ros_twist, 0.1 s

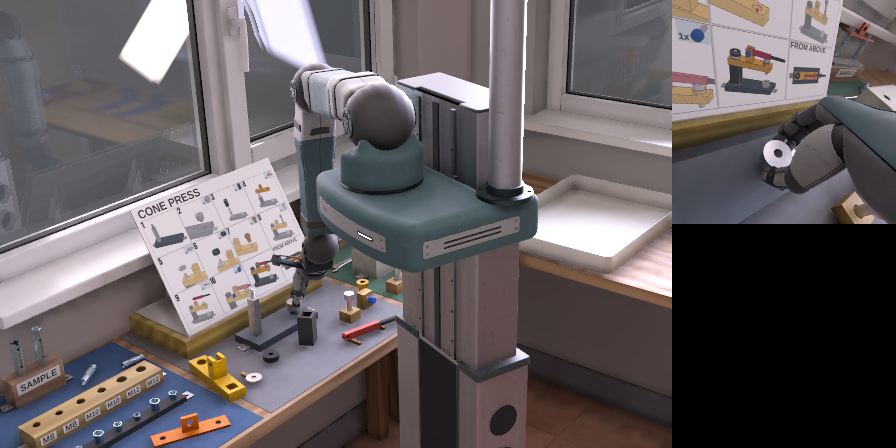R -6 -510 44, 26 -16 -95, -54 -84 -1, 28, tips 15 25 124, 24 68 126, 7 68 125. Base. Camera 823 1266 1070, -43 -81 -39, -87 49 -5

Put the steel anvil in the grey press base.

twist: {linear: {x: 0.000, y: -0.003, z: -0.031}, angular: {x: 0.00, y: 0.00, z: 0.00}}
gripper: {position: 0.014}
thumb: {thumb_x: 0.000, thumb_y: 0.000, thumb_z: 0.000}
index: {index_x: 0.000, index_y: 0.000, index_z: 0.000}
middle: {middle_x: 0.000, middle_y: 0.000, middle_z: 0.000}
cmd_vel: {linear: {x: 0.000, y: 0.000}, angular: {z: 0.00}}
